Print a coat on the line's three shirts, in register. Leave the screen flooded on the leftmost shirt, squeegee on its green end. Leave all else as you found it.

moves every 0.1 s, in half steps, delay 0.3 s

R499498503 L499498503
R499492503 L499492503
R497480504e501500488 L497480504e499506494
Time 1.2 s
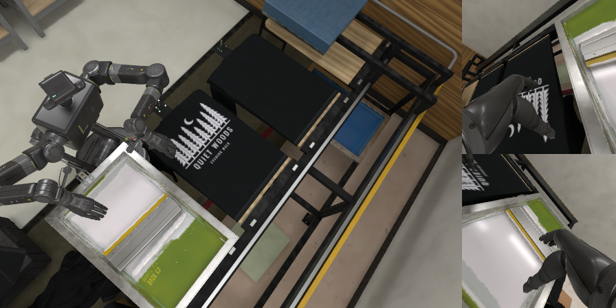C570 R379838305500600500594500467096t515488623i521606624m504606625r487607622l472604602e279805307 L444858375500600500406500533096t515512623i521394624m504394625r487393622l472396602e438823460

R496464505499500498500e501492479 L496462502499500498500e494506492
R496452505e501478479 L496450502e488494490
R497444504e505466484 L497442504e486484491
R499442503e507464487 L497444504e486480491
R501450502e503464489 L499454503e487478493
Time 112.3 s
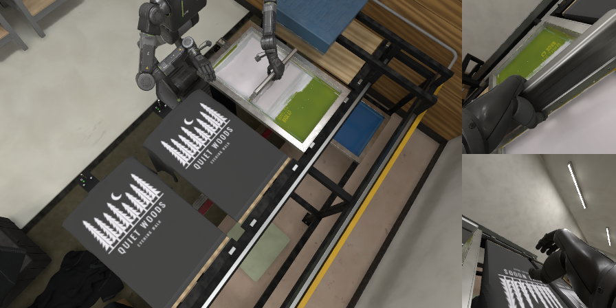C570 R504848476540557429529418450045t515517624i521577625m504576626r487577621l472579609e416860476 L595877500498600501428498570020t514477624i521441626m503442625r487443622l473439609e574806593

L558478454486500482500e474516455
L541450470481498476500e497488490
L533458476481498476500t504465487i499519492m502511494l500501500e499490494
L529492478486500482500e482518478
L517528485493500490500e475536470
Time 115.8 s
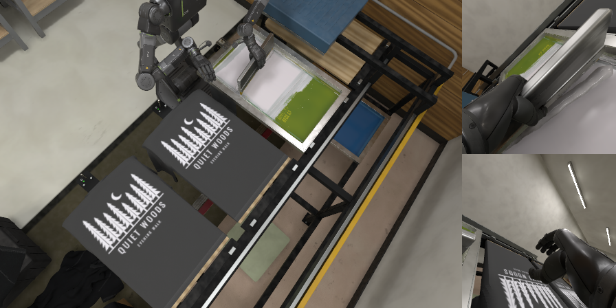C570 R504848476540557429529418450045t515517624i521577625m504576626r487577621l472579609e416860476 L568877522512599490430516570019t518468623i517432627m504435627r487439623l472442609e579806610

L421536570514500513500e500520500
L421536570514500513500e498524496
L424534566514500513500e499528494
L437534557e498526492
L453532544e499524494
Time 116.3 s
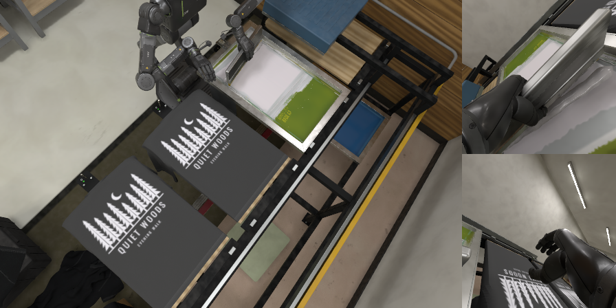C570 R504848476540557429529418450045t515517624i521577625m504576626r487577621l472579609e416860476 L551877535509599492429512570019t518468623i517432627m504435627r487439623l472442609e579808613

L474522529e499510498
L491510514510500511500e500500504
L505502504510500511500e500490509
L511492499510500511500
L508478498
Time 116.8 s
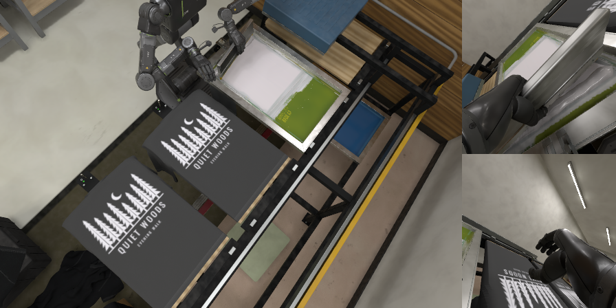C570 R504848476540557429529418450045t515517624i521577625m504576626r487577621l472579609e416860476 L539877545506600494429509570019t519469623i517433627m504436627r488440623l472442609e579809612

L504462500505500506500
L494456505508500507500i503524491m500511495l500501500
L488460511510500511500e498466505
L476476519510500511500e497478499
L470494525510500511500e498496496
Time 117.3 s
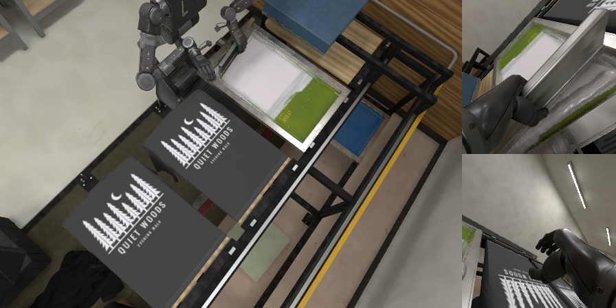C570 R504848476540558429529418450045t515517624i521577625m504576626r487577621l472579609e416860476 L541873544500600500429500570019t519471624i518435627m504438626r488443622l472442609e580804614

L474516520507500510500e500508496
L488530511e500518496
L497534504e500522496
L498532501e499522494
L498518501
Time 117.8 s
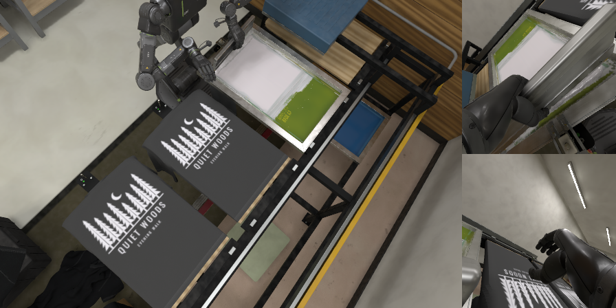C570 R504848476540558429529418450045t515517624i521577625m504576626r487577621l472579609e416860476 L535871549491599507429489570019t520472624i524436627m504439626r488442622l472443609e579803614

hold
L499502503501500502500
hold
Li496524491m501509497r500504498l500501500
L500502500
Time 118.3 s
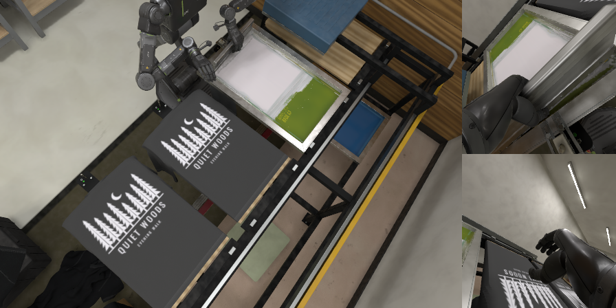C570 R504848476540557429529418450045t515517624i521577625m504576626r487577621l472579609e416860476 L534877549491599507429489570019t520472624i524436627m504439626r488442622l472443609e579806613

L512502492499504498500
L528504481498508496500i500522492m500509496
L556504460497506495500
L576504443e501494506
L588504434499500498500e499492498
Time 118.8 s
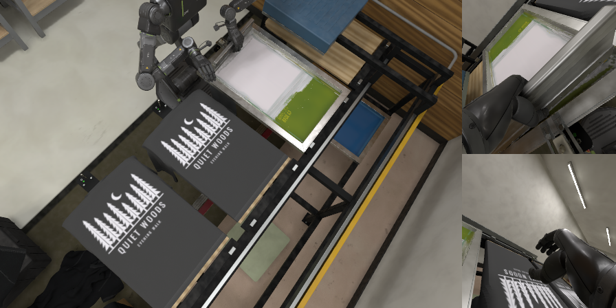C570 R504848476540557429529418450045t515517624i521577625m504576626r487577621l472579609e416860476 L535877548491599507431488571019t519473624i519438626m505440626r487442621l472444609e580806615

L589502433499500498500e499488489
L589504433e500496487
L589504433e499500480
L588504434e496502471
L589504433e494502463
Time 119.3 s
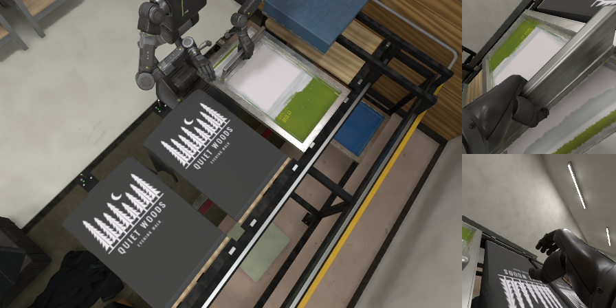C570 R504848476540557429529418450045t515517624i521577625m504576626r487577621l472579609e416860476 L552877535492599506432490573019t519473624i519438626m504440626r487443621l472444609e580804615

L588504434498500496500t501467486i500520492r501502500l501501500e493506461
L588506434495500496500e491510457
L584506436495500494500e490512454
L583504439493500490500e489516456
L583506439493500490500e486520451
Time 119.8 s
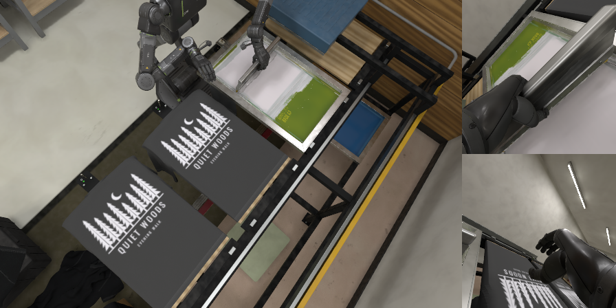C570 R504848476540557429529418450045t515517624i521577625m504576626r487577621l472579609e416860476 L576877516493600506432490573019t519473624i519438626m504440625r488443622l473444609e578804605

L581506440493500490500e482520448
L581506440493500490500e479528441
L581506440492500488500e473530440
L583506439492498488500e464534431
L574502444493500490500e457534425
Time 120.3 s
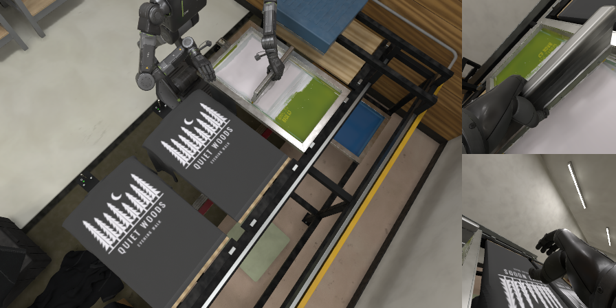C570 R504848476540557429529418450045t515517624i521577625m504576626r487577621l472579609e416860476 L595877501498600502432497573019t519474624i518438626m504440625r488443622l473445609e575807594

L547488464493500490500e474516455
L519468485493500490500e496488493
L503450501492500488500t499466486i502520493m501506498
L497438506492500488500t499465485r500502499
L495458507495500494500
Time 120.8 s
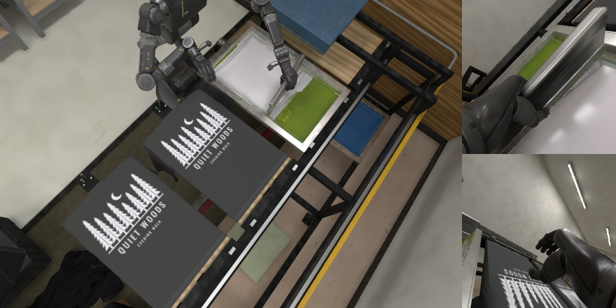C570 R504849475540558429529418450045t515517624i521577625m504576626r487577621l472579609e416860476 L613877486505600496432507573019t520473624i518438626m504440625r488444622l473445609e567813579

hold
L498494501t499466486i500521492
hold
hold
hold
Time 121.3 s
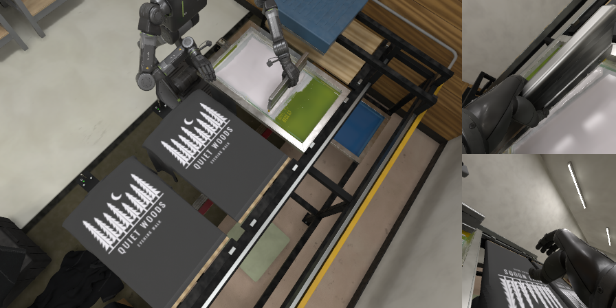C570 R504848476540558429529418450045t515517624i521577625m504576626r487577621l472579609e416860476 L613868486511599492433514573019t520473624i520437627m505440626r488443622l473445609e569809583

L498490505
L498490505
hold
hold
hold
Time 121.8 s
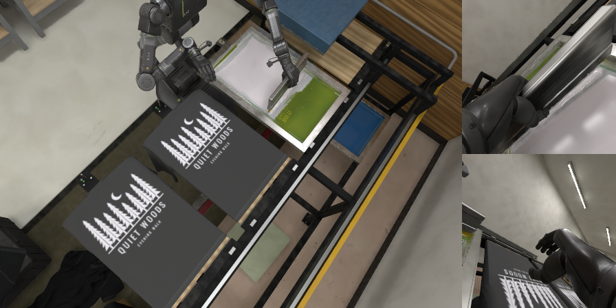C570 R504848475540558429529418450045t515517624i521577625m504576626r487577621l472579609e416860476 L613868486511599492433513573019t520473624i520437627m505440626r488443622l473445609e569808583

B507500501
B521500502
L503496501 B536500503
B544501504
B545501504
B539500503
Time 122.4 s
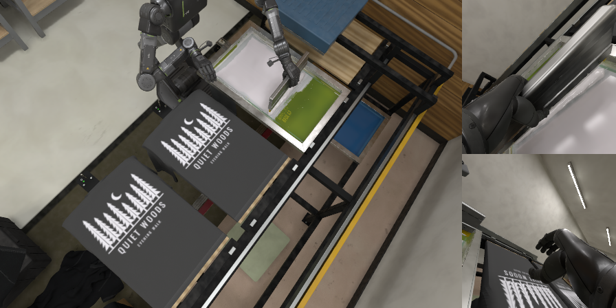C570 R506848474541557429529418451045t515517624i521577625m504576626r487577621l472579609e419860474 L615867486511599491433514572019t520473624i520437627m505440626r488443622l473445609e572808581

B526500502
hold
hold
R491494509499500498500
hold
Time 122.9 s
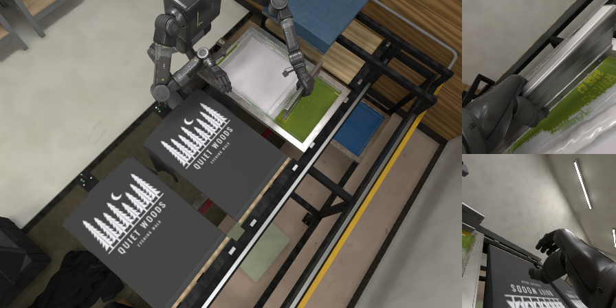C570 R525849460541558430530419450045t515517624i521577625m504576626r487577621l472579609e436860461 L634869473510599492432513572019t520473624i520437627m505439626r488442622l473445609e588808571

hold
hold
hold
Lt500466485r500502499
hold
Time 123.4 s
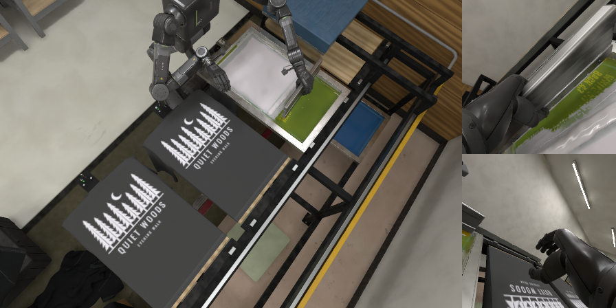C570 R523848462542557429529418451045t515517624i521577625m504576626r487577621l472579609e436860461 L633868475511599492432514572019t520473624i520437627m505440626r488442622l473445609e588808570

R497498504
R499498503
L506506490499504498500
L513520473496508493500
L514536470496508493500
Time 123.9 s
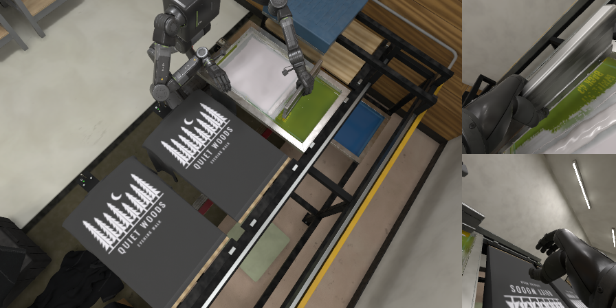C570 R524848462542557429529418451045t515517624i521577625m504576626r487577621l472579609e436860461 L633868474511599492432514572019t520473624i520437627m505439626r488442622l473445609e588808570

L511542478496506493500t499465484
L506532490
hold
L497500504t500466485
hold
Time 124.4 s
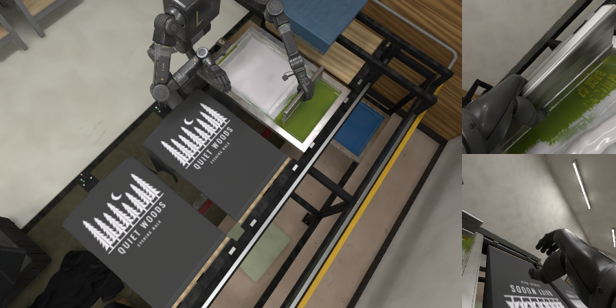C570 R524848461541557429529418451045t515517624i521577625m504576626r487577621l472579609e436860461 L636875469514598489436518575019t520473624i520437627m505439626r488442622l473445609e583815564

L499504503t499468488i500520493m500507498
L499498503498498501500t499485496i500509498m500503499r500501500
L497492504499494503500t500500499i500499500m500499500r500499500
L497484504499490503500t500501500i500499500r500499500l500499500
L497476504498488501500t500501500i500498500m500499500r500498500l500498500
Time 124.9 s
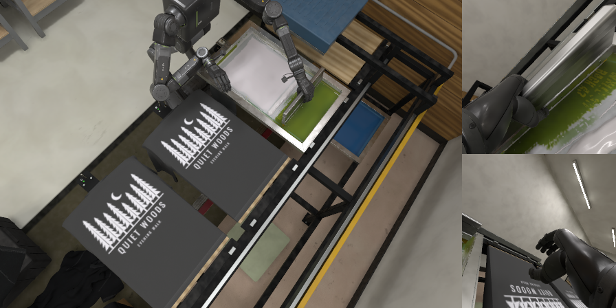C570 R524848462542557429529418451045t515517624i521577625m504576626r487577621l472579609e436860461 L637877468516598488436519575019t520473624i520437627m505439626r488442622l473445609e582817562

L495464507498488501500t500501500i500498500m500498500r500498500l500497500
L491452509498488501500t500502500i500496500m500496500r500496500l500495500
L491446509499492503500t498505500i500492499m500491499r500491499l500487500e510462515
L493446508t496504500i500495499r500491500l500489501e509462513
L493456508t495501500i501497499m499496499r500493500l500490500
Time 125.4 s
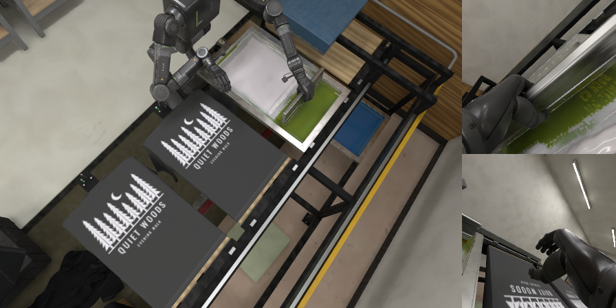C570 R524848462542557429529418451045t515517624i521577625m504576626r487577621l472579609e436860461 L636872469515598488430519568027t519477624i520434627m505437626r488439622l473442609e584812564

L494468505500500500500i501500499l500495500
L498480505t497498500
Lt498497500
L499496503t499497500
Lt500497500
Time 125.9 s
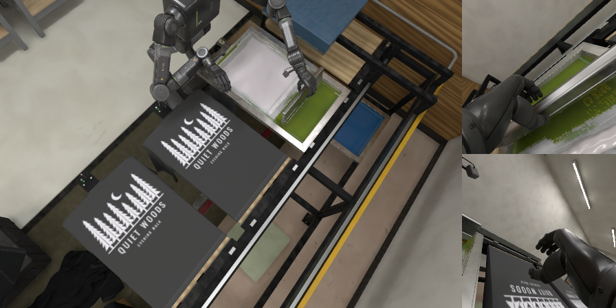C570 R524848462542557429529418451045t515517624i521577625m504576626r487577621l472579609e436860461 L634862470515598488428519566039t515483624i521429625m504429625r488429622l473428609e586806567

Lt500497500
Lt501497500l500499500
hold
L501498502
hold
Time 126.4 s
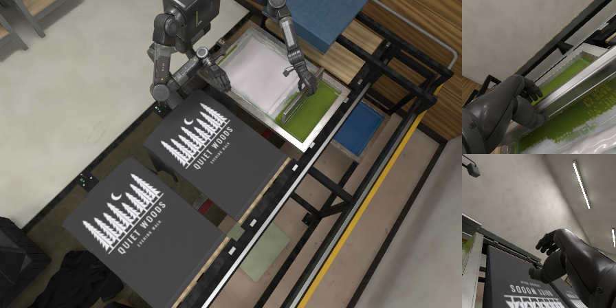C570 R524848462542557429529418451045t515517624i521577625m504576626r487577621l472579609e436860461 L634861470515598488428519566036t514480624i521429625m504429625r488429622l473427609e586806567

Lt501499500
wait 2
Li500503500m500504500r500504500l500504500
Li500504500m500505500r500505500l500505500
Lm500505500r500505500
L499498503i500504500m500505500r500505500l500505500
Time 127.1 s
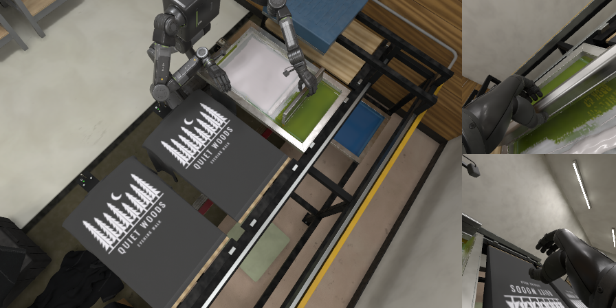C570 R524848462542557429529418451045t515517624i521577625m504576626r487577621l472579609e436860461 L634861470515598488428519567035t515479625i521429625m504429625r488429622l473427609e586806567

Li500504500m500505500r500505500l500505500
Li500504500m500505500r500506500l500505500
Li500504500m500505500r500506500l500505500
Li500504500m500505500r500506500l500505500
Li500504500m500505500r500506500l500505500
